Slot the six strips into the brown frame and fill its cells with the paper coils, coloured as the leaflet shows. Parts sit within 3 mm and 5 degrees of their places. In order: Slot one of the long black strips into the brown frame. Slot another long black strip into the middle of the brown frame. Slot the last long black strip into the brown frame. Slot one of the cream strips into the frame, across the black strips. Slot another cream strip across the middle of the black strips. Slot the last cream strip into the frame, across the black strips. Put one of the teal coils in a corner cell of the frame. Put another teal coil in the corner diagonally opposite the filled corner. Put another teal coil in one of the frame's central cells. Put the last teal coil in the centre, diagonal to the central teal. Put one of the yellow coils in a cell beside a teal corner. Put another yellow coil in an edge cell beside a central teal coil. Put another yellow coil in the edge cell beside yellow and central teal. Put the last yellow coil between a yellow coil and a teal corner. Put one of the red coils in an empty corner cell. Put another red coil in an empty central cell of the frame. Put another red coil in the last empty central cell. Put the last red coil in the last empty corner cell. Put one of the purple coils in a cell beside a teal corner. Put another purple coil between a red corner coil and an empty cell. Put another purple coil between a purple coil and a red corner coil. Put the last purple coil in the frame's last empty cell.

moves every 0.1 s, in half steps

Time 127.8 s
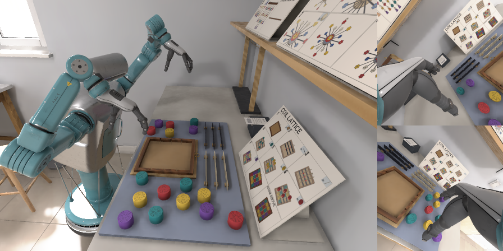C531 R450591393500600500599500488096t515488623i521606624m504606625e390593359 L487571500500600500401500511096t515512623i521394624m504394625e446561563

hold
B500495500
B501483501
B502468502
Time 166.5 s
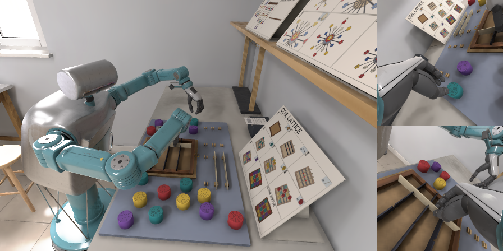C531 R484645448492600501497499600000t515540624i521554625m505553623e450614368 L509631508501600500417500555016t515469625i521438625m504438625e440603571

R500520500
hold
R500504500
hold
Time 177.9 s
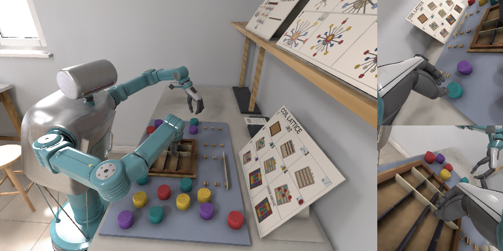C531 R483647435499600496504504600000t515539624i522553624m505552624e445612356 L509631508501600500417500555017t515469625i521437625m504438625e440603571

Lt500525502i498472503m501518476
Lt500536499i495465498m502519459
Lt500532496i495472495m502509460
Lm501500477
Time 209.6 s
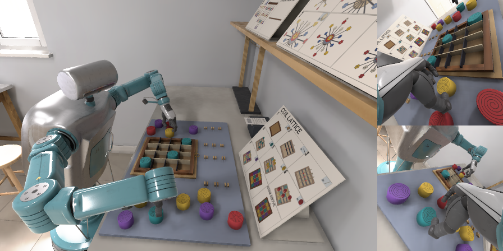C531 R475641357500600501480499598032t516514609i515580610m506543574e415605328 L475644478500600500434500575032t515486609i515420610m506456574e443603568

R498528481
hold
hold
hold
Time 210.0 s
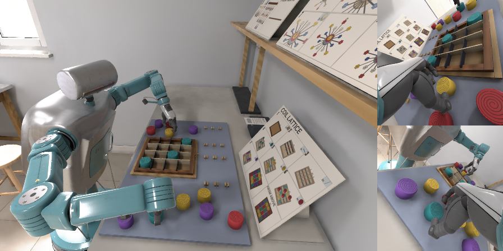C531 R475644355500600501480499598032t516514609i515580610m506543574e414606328 L475644478500600500434500575032t515486609i515420610m506456574e443603568

R500506502
R498512501498500500500
R498514500
R500512500
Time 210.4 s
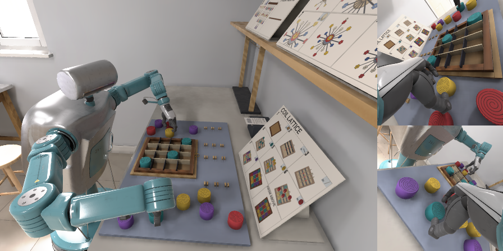C531 R474646355500600500480500598032t516514609i515580610m506543574e414607327 L475644478500600500434500575032t515486609i515420610m506456574e443603568

hold
hold
hold
R500500500502502500500t501505497i501495497
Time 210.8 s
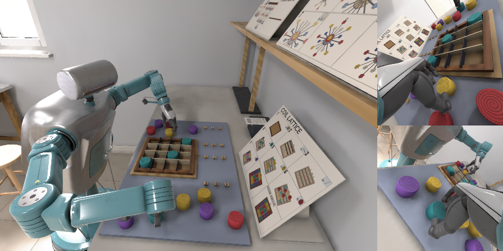C531 R474647355500600500480500598032t516514609i515579610m506543574e414607327 L475644478500600500434500575032t515486609i515420610m506456574e443603568

Rt501510498i501490498
Rt500502500i500499500m500500499
Rt499499499i500499499m500501500
R498502500t500501498i501497498m500500499
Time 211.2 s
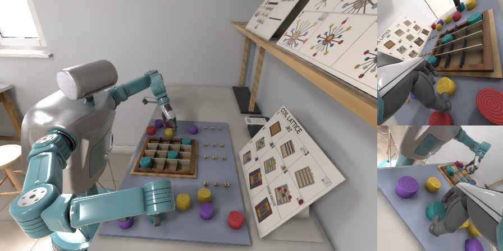C531 R474647355500600501481499598026t516518607i516575608m506544574e414607327 L475644478500600500434500575032t515486609i515420610m506456574e443603568

Rt500504498i501495498m500500497
hold
R500494500i500496499m500500497
R501468506t500504499i500495499m500500497
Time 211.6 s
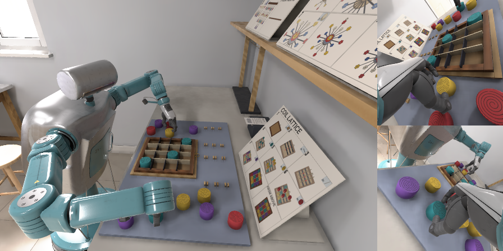C531 R474646355500600500481499598025t516519606i516574608m506544570e413607327 L475644478500600500434500575032t515486609i515420610m506456574e443603568

R500438518t501505499i501494498m500500497
R499432549t500506499i501493498m500500497
R498444578e512474511
R498468598m500500497e512480511
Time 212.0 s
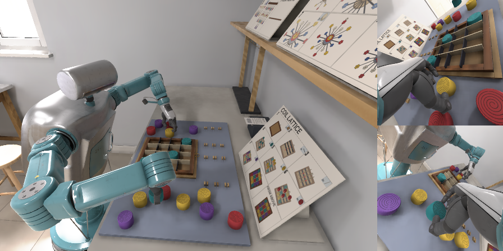C531 R474633367500600500481500598025t516519607i516574608m506544567e415603329 L475644478500600500434500575032t515486609i515420610m506456574e443603568

R495488608e516488512
R495498610m500500497e521490515
R496498612e528488521
R496498612e535488527
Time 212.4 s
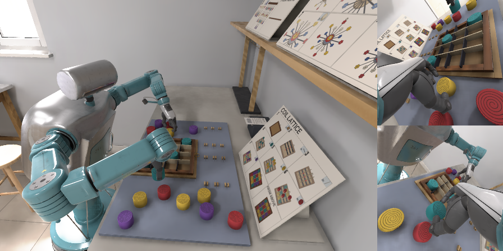C531 R473633390500600500481500598025t516519607i516574608m506544564e420600333 L475644478500600500434500575032t515486609i515420610m506456574e443603568

R496500612t501506498m500501499e540488532
R497502610e543488537
R497500610e542484541
R496500612e544484547
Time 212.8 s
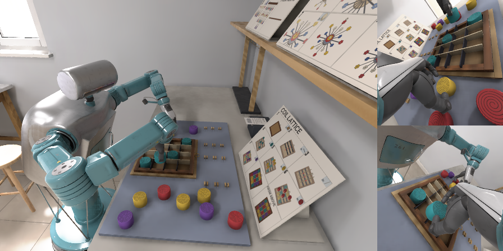C531 R472633414500600500481500598025t516519607i516574608m506545563e429596340 L475644478500600500434500575032t515486609i515420610m506456574e443603568

R494500612e545482554
R495502610e544484558
R498506606e543488561
R498514586e535492553
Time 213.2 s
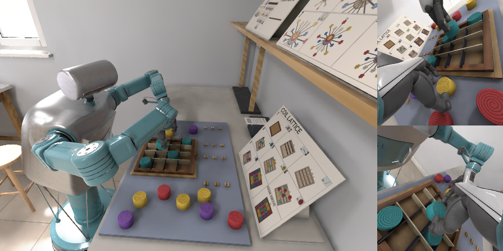C531 R471633436500600500481500598025t517519607i516574608m506545563e439593353 L475644478500600500434500575032t515486609i515420610m506456574e443603568

R498520561
R499516531
Rt500504499i501496499
Rt499502499i500497499m500500501
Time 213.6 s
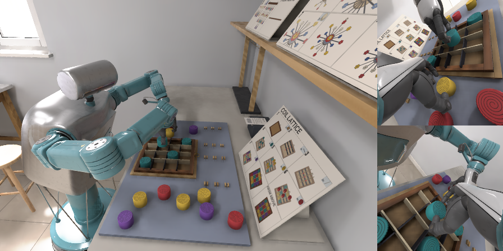C531 R471636442500600500481500598025t516519607i517574608m506545563e442593358 L475644478500600500434500575032t515486609i515420610m506456574e443603568

Rm500500502
R500502500t500504499i501496499
R502512500i501495499
R502522499t500505499m500500499
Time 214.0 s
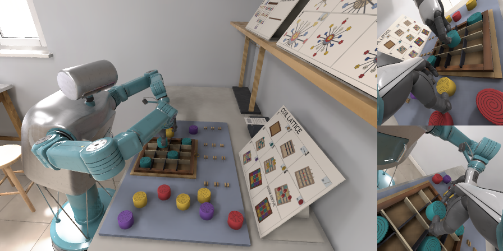C531 R471638442500600500481500598025t516519607i517574608m506545565e442593358 L475644478500600500434500575032t515486609i515420610m506456574e443603568

R502530499i500494498
R502532499i501493498m500500498
R500532500t500506498
R500530500t501505498i501494498
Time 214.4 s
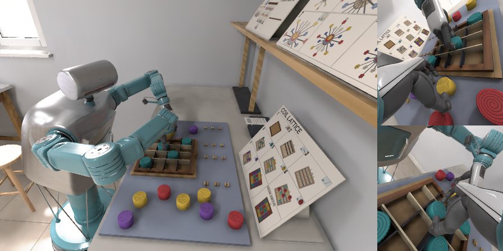C531 R471644442500600500481500598025t516519607i517574608m506545563e443597357 L475644478500600500434500575032t515486609i515420610m506456574e443603568

R500520500t500503499i500496499
Ri500497499m500500502
Rm500500503
Ri501496499
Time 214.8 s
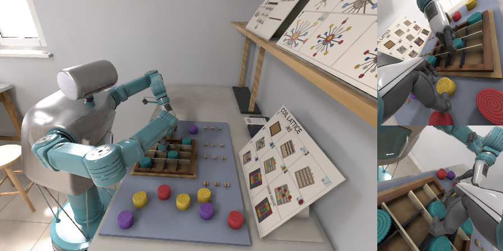C531 R471646442500600500481500598025t516519607i516574608m506545565e443598357 L475644478500600500434500575032t515486609i515420610m506456574e443603568

Ri500497499m500500501
R500502500500498500500t500501500i500499500m500500499
R500502500500496500500t500499500i500501500
hold
Rt499498500i500502500
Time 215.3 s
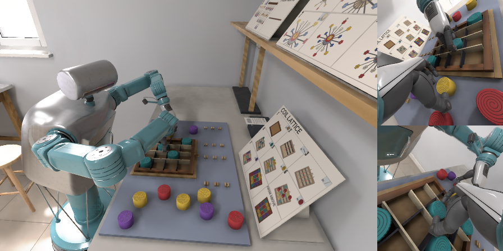C531 R471646442500600500480500598027t516518607i516575608m506545564e443599357 L475644478500600500434500575032t515486609i515420610m506456574e443603568

Rt499497501i500503500
R499496498t499495504i499505502
R497474485500498500500t500497502m500500502e490482491
R495454468500496500500m500499505
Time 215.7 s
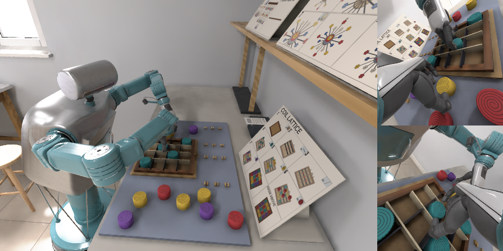C531 R471642440500600500479500598033t515514609i515580609m506544566e443597357 L475644478500600500434500575032t515486609i515420610m506456574e443603568

R490460438500492500500m500500506
R484478412500488500500m500500506
R483494397500486502500m500500505e455514438
R481498397500486502500e452514442
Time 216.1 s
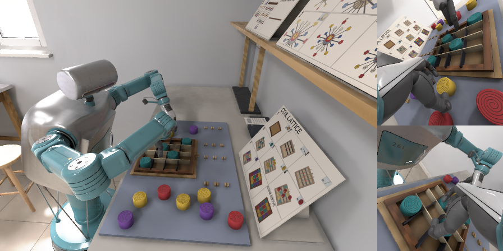C531 R468638421500600501471499596033t515514609i515580610m506544573e435598346 L475644478500600500434500575032t515486609i515420610m506456574e443603568

R481500397500486500500e451516445
R481502395498486500500e450516449
R483502395498486501500e454514458
R481500397498486501500e453512462
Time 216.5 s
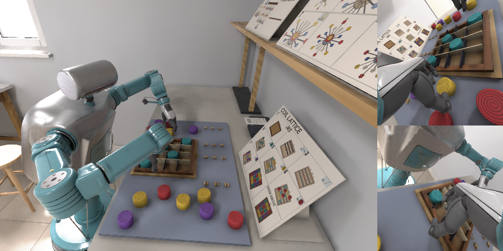C531 R464638400500600501461499592033t515514609i515580610m506544574e424601335 L475644478500600500434500575032t515486609i515420610m506456574e443603568

R481500397500486502500e454510467
R483502397500486502500
R483506397498486500500
R484512402498488500500
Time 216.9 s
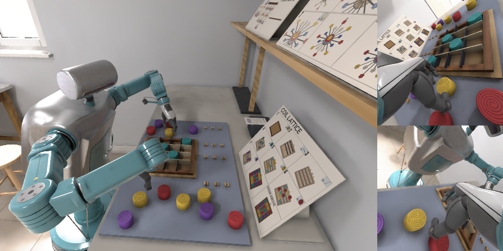C531 R460639378500600501452499588033t515514609i515580610m506544574e415604328 L475644478500600500434500575032t515486609i515420610m506456574e443603568

R486524427498490501500
R492536455498492501500
R499528479
hold
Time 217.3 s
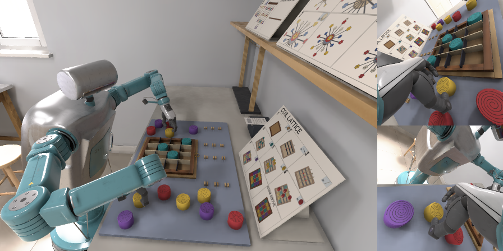C531 R458644370500600501448499586033t515514609i515580610m506544574e410607326 L475644478500600500434500575032t515486609i515420610m506456574e443603568

hold
hold
R500508502
R500514502
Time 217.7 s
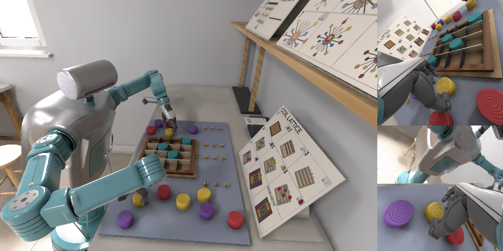C531 R458645370500600500448500586033t515514609i515580610m506544574e411608326 L475644478500600500434500575032t515486609i515420610m506456574e443603568

R500514502
R500510500
R500506500
hold
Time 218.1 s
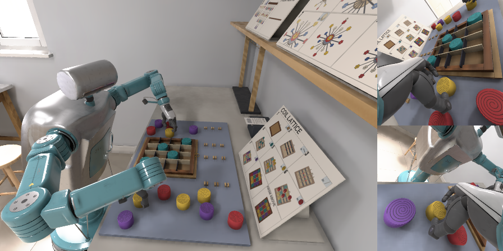C531 R458647370500600500448500586033t515514609i515580610m506544574e410608325 L475644478500600500434500575032t515486609i515420610m506456574e443603568

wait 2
R500500500500498498500t501505497i501494498
R500502498t501510497i501489498
R500502498500498500500t500502500i500498500
Rt500499499i500499499
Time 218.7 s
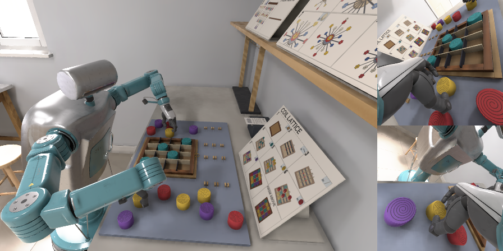C531 R458647370500600500447500585025t516519607i516574608m506544574e410608325 L475644478500600500434500575032t515486609i515420610m506456574e443603568

Rt500501499i500497498
Rt500504498i501495498m500500497
Rt500504499
R500494502m500500497e498492500
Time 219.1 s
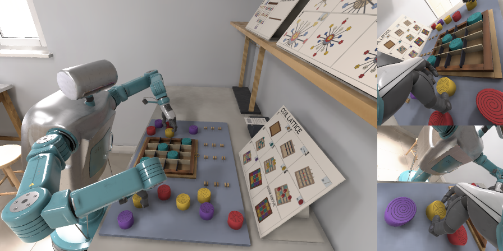C531 R458647370500600500447500585025t516519606i517574607m506544572e410609326 L475644478500600500434500575032t515486609i515420610m506456574e443603568

R499468506t500504499i500495499m500500497e501484502
R500442516500498500500t500505499m500500497e512476509
R498434543498496500500i501493498m500500497e523470516
R496444569500494500500e534470522
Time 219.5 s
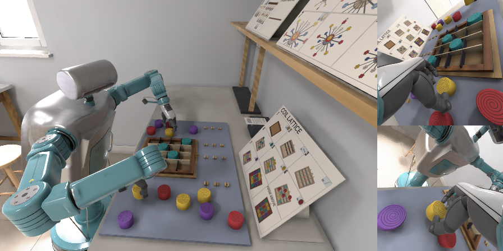C531 R458638374500600500446500584025t516519607i516574608m506544568e413604327 L475644478500600500434500575032t515486609i515420610m506456574e443603568

R497466592500492500500t500506499m500500497
R497484602500492500500
R496498604500492500500m500500497
R498500604502492500500e552486541
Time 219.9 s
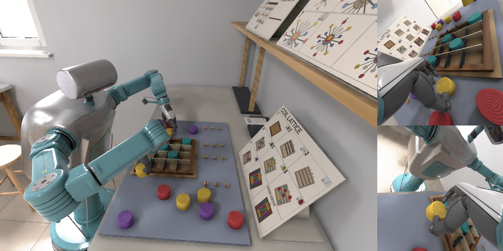C531 R458633394500600499441501581025t516519607i516574608m506544565e422600334 L475644478500600500434500575032t515486609i515420610m506456574e443603568

R496500606502492500500e549480544
R496500606502494500500m500501499e552482551
R496502604502494500500e552484557
R497506600502492500500
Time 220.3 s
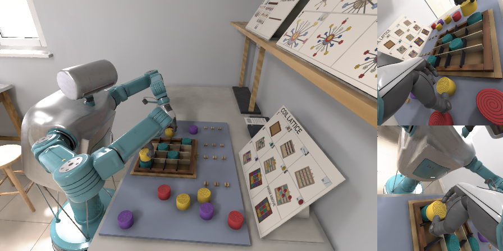C531 R457633417500600499437500578025t516519607i516574608m506545563e434596345 L475644478500600500434500575032t515486609i515420610m506456574e443603568

R497516582502494499500
R499522557502496499500
R499516529
hold
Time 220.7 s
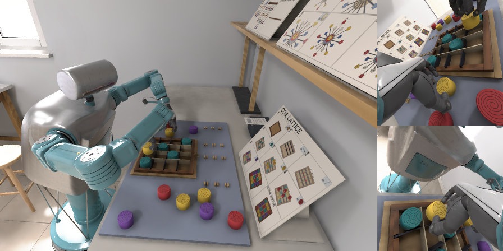C531 R456636430500600500434500575025t516519607i516574608m506545563e440597353 L475644478500600500434500575032t515486609i515420610m506456574e443603568

hold
hold
hold
R502510499497500503500
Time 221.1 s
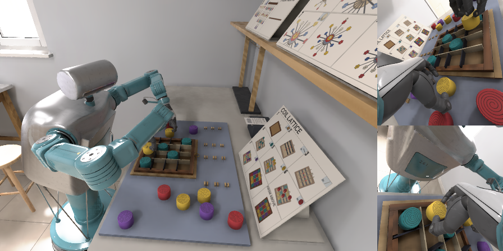C531 R456636430500600500434500575025t516519607i516574608m506545563e440597353 L475644478500600500434500575032t515486609i515420610m506456574e443603568

R502520499497500505500
R502528499497500503500e503506503
R500532500
R500532500
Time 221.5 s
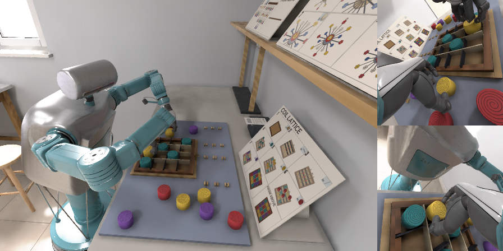C531 R456642429498600498434500575025t516519607i516574608m506545563e441599354 L475644478500600500434500575032t515486609i515420610m506456574e443603568

R500530500
R500520500
hold
hold
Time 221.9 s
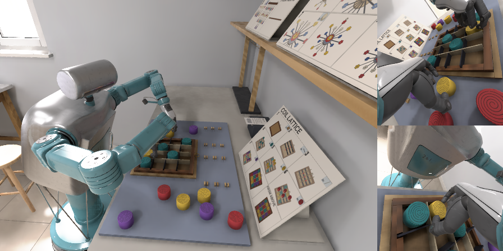C531 R456646429498600498434500575025t516519607i516574608m506545563e441601353 L475644478500600500434500575032t515486609i515420610m506456574e443603568

hold
Rt500503499i500497499
R500500500500498500500t500499500i500499500
Rt499499500i500501500
Rt499498501i500502500
Rt498498501i499503500
R500496498t500497502i500503500
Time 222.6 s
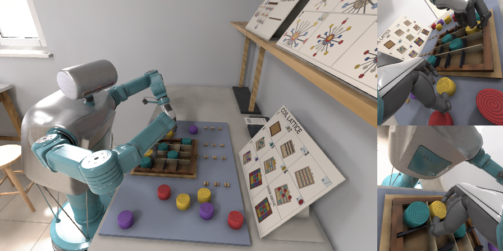C531 R456646429498600498434500575028t515517608i516576608m506545563e441601353 L475644478500600500434500575032t515486609i515420610m506456574e443603568

R507476487500508500500t500497502i499504502m500499503
R519454474500520500500m500499507
R535460447500534500500m500498507e464482459
R548478425500546500500t500499500m500500506e453490446
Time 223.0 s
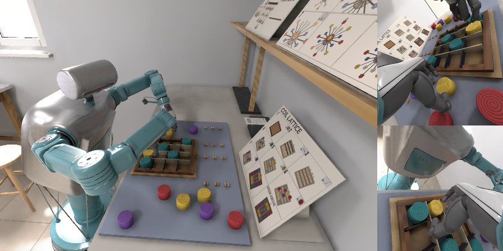C531 R460639424498600498444500583032t515514610i515580610m506543569e437598349 L475644478500600500434500575032t515486609i515420610m506456574e443603568

R555492412500552500500m500500504e450502443
R556498410500552498500m500500503e452506450
R556500410500552498500m500500502e455506457
R556500408500554498500e459504464
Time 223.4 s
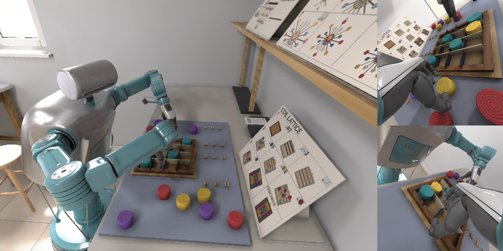C531 R472638405498600500480500598033t515513609i515580610m506543574e427599338 L475644478500600500434500575032t515486609i515420610m506456574e443603568

R558500411500554500500
R558502411498554500500
R556500410499552498500
R556500410499552498500
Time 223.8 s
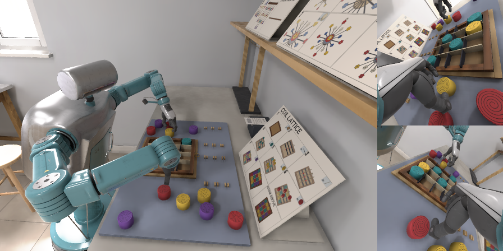C531 R484638386498600501519500598033t515513609i515580610m506543574e420601332 L475644478500600500434500575032t515486609i515420610m506456574e443603568

R555504412499552498500e480502487
R552512418499550498500e486500491
R537524439499538498500e488506491
R523532464498526500500e491510494
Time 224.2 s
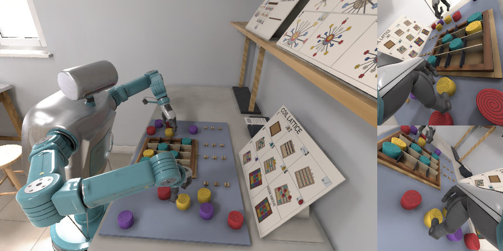C531 R495641369499600501551500586033t515513609i515580610m506543574e417602330 L475644478500600500434500575032t515486609i515420610m506456574e443603568

R509526486498514500500e497504497
hold
hold
hold
